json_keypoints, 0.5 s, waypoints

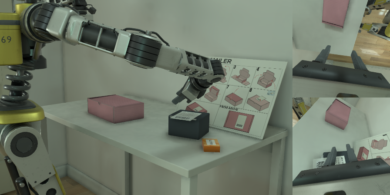R 487 -250 935, -4 84 -55, 75 39 54, 32. L 309 260 1127, 0 -1 -100, -99 -12 0, 66. Base. Camera -233 -1221 1172, 51 84 -19, 86 -52 0
{"right": {"points": [490.9, -350.3, 1001.0, 467.3, -259.8, 921.4, 505.9, -239.8, 949.5]}, "left": {"points": [309.2, 260.9, 1246.8, 266.1, 255.0, 1126.9, 351.7, 265.4, 1126.6]}, "base": [0.0, 0.0, 0.000]}

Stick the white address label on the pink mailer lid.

{"right": {"points": [460.5, -462.2, 981.8, 434.8, -371.1, 903.7, 471.5, -349.9, 933.5]}, "left": {"points": [309.7, 260.1, 1246.1, 266.4, 254.7, 1126.3, 352.0, 265.3, 1126.0]}, "base": [-0.1, 0.0, 0.000]}
